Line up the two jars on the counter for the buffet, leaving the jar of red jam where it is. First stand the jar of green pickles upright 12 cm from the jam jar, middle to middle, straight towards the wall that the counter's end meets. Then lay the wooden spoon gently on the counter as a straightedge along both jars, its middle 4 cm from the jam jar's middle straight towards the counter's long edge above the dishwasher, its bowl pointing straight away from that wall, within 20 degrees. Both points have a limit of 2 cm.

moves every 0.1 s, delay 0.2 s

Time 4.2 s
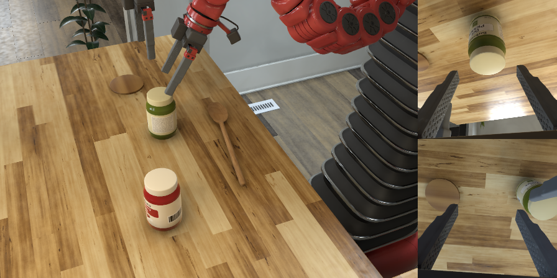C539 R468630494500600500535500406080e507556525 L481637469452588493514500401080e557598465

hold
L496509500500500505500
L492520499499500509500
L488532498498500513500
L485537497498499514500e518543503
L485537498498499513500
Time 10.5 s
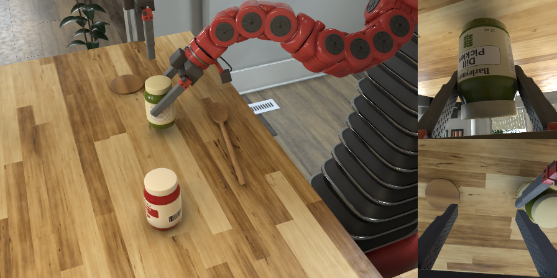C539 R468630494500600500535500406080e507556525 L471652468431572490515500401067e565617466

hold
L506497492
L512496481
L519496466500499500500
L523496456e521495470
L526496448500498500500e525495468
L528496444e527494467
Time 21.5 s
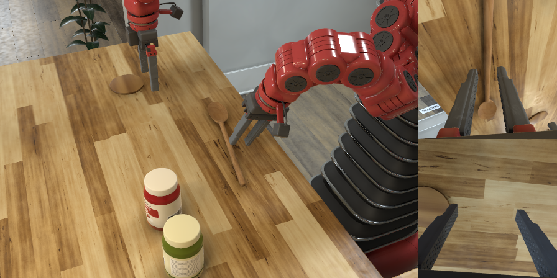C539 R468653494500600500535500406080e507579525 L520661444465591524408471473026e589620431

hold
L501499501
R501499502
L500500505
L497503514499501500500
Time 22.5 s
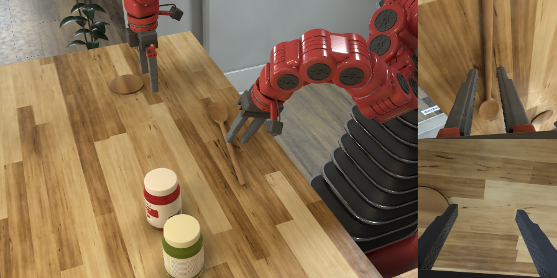C539 R468653494500600500535500406080e507579524 L518664452466591523407472477026e585623436

L492508528498503500500
L493506524498503500494
L495504518
L497503513
L499501507500501500500
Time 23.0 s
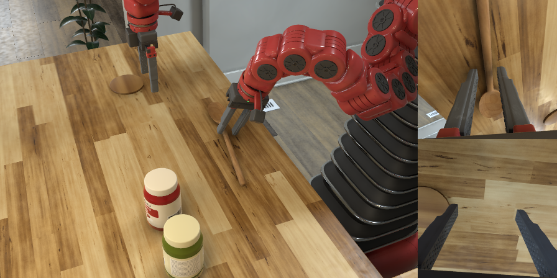C539 R468653494500600500535500406080e507579524 L514669465468592522406472482020e579626442

hold
hold
L500500502500500500486
hold
hold
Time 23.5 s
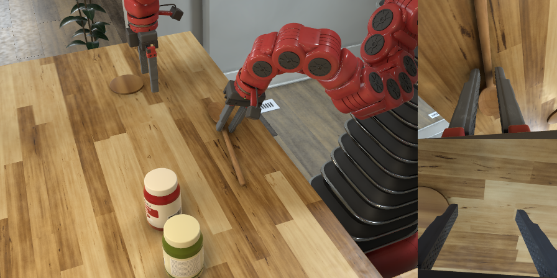C539 R468653494500600500535500406080e507579524 L513670467469592522405472483020e578626443

hold
hold
hold
L501496501
L501489500e498492497
Re500500498 L501482500e498485497
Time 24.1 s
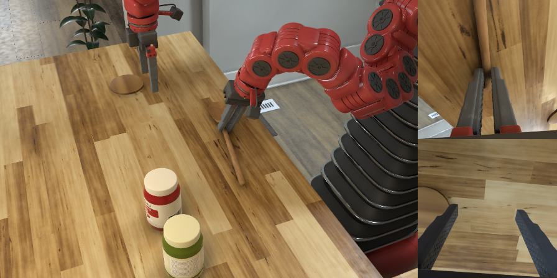C539 R468653494500600500535500406080e507579524 L513670467469592522405472483009e578626443

L501478500e496482496
L501480501
hold
L501495501
hold
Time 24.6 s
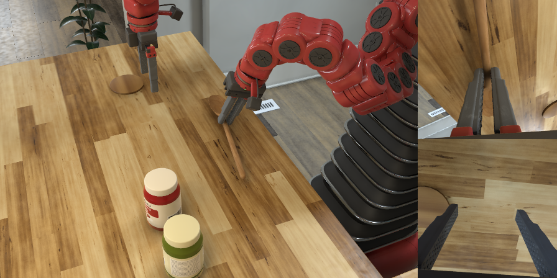C539 R468653494500600500535500406080e507579524 L513663467469592522406472483009e577620442

hold
L496499491500499501500
L491500480500498502500
L484501466499496503500
L480501457499494504500
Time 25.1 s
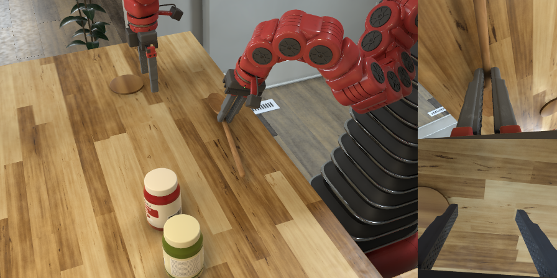C539 R468653494500600500535500406080e507579524 L512662464468592522406472482009e577620441

L477500449498494504500
L477498446498494503500
L477497444498494502500
L479498444499493501500
L480498444499493500500
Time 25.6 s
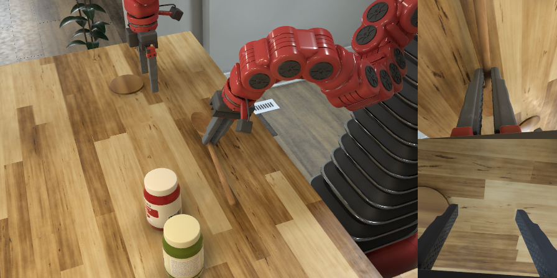C539 R468653494500600500535500406080e507579524 L502663442463591519409468475009e571619439

L483499446499494499500
L485499452499495498500
L487501460499496497500
L490505469
L491508478498498498500
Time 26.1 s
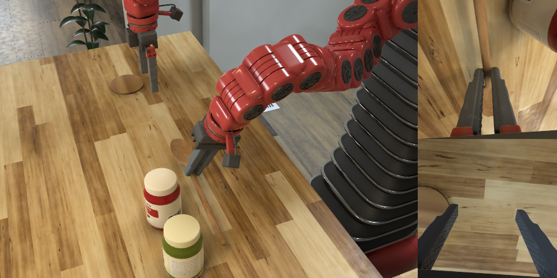C539 R468653494500600500535500406080e507578524 L493664420463591518410470467009e556610438

L494511487
L495510495499499499500
L498510498
L498506500
L500503500
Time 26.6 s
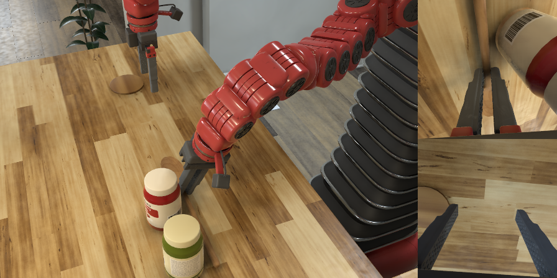C539 R468653494500600500535500406080e507578525 L490669414465592516410472466009e550607436

hold
hold
hold
L501499502500500500510
L501499501500500500508
hold
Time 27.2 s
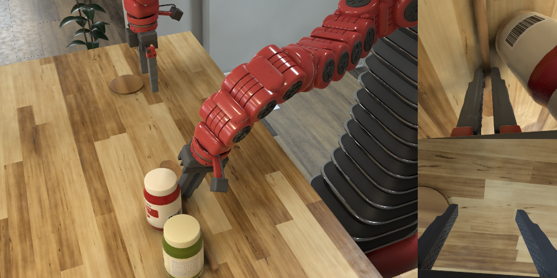C539 R468653494500600500535500406080e507579524 L489670413465592516410472466009e550607436

hold
L502497502500500500504
L504488502
L508477503e502487503
L514462501e502472506
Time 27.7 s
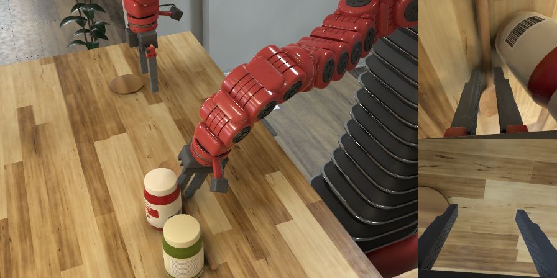C539 R468653494500600500535500406080e507579524 L490670413465592516410472466017e550607436

L520452501e501459511
L527445501500501499500e502448513
L531444503501501498540e502445513
L531448503501501497540e505455507
Re499505499 L529453502501501497540e506466503
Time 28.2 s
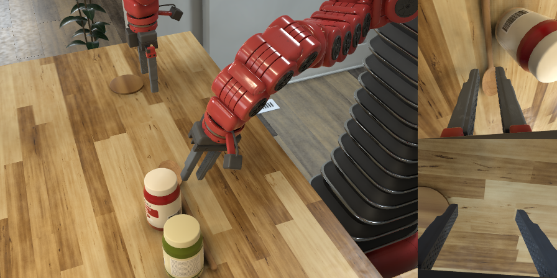C539 R468653494500600500535500406080e507579524 L497652413465593516410472466028e553590441

Re500505498 L525460501500500498530e505471502
R502498501 L519467500
L512480502
L506491502500501499500
hold
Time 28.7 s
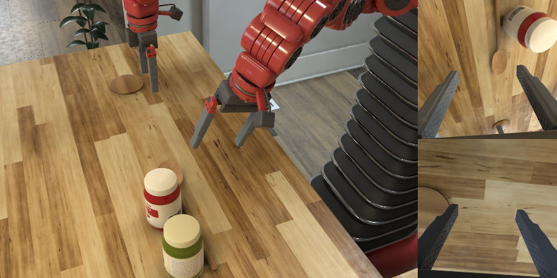C539 R468653494500600501535500406080e507579525 L508634413467593516410474466080e556578444

hold
hold
L501498501
hold
hold
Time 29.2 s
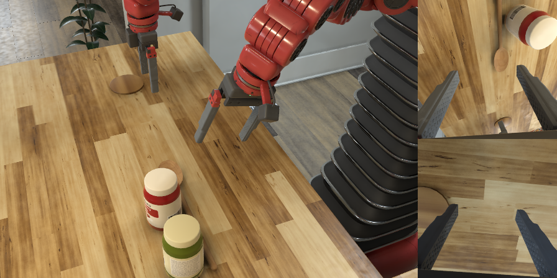C539 R468653494500600500535500406080e507579525 L509633413468593516409475467080e556577444

hold
hold
hold
hold
hold
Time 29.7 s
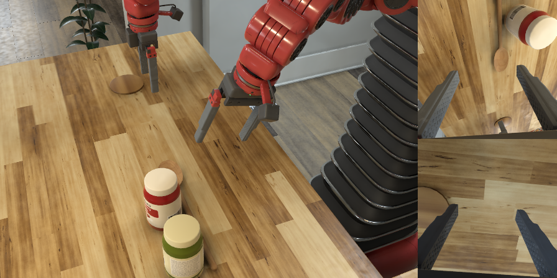C539 R468653494500600500535500406080e507579525 L509632413468593516409475467080e556577444

hold
hold
hold
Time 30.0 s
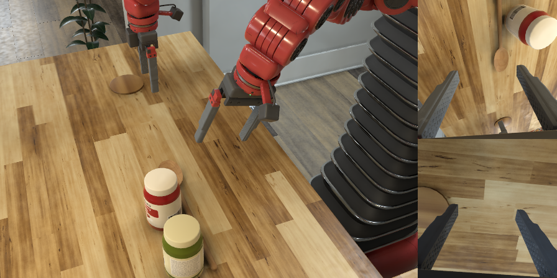C539 R468653494500600500535500406080e507579525 L509632413468593516409475467080e556577444

hold
hold
hold
hold
hold
hold
hold
hold
hold
R502499502
done
